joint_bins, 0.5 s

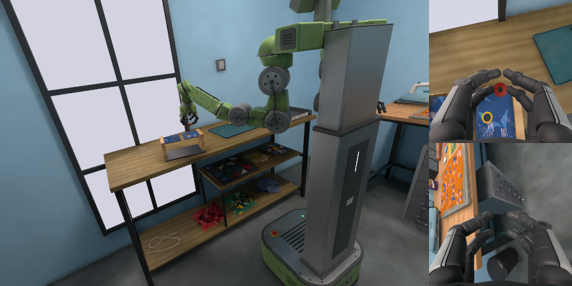R joints 75 -18 67 65 106 110 -13, 54 -691 853, -52 -46 -72, 8 81 -58, 22, tips 18 -19 147, 18 19 146, -18 19 146, -18 -19 146. L joints 35 -6 91 36 67 -119 89, 573 406 963, 55 -16 -82, -27 -96 0, 3, tips 18 11 143, 18 -7 142, -18 -18 146, -18 19 145. Torso joints 602. Base. Camera -543 818 1290, 82 -42 -38, -49 -86 -11

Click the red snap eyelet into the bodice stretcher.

128 128 128 128 128 128 128 45 128 128 128 128 128 128 128 128 128 128 128 128 158 189 84 93 136 134 93 4 128 128 128 128 128 128 128 128 128 128 128 128 128 128 128 128
